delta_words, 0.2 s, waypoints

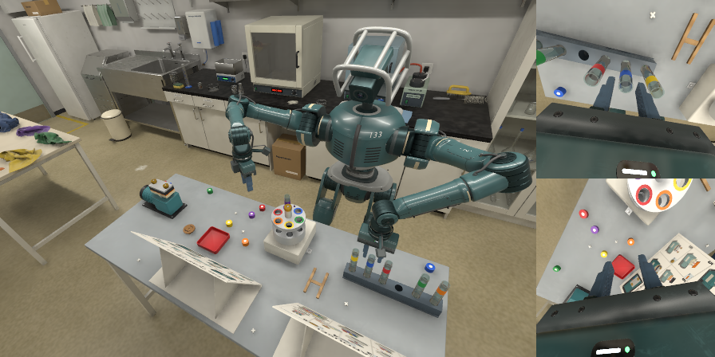R -129 627 756, -1 100 0, 41 0 -91, 42. L 290 782 522, 0 100 0, -87 0 49, 36. Base. Camera 943, -5 63 78, 100 8 0

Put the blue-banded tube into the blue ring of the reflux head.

R right 0 L down 20 away 1 tipaway 0 B500500500
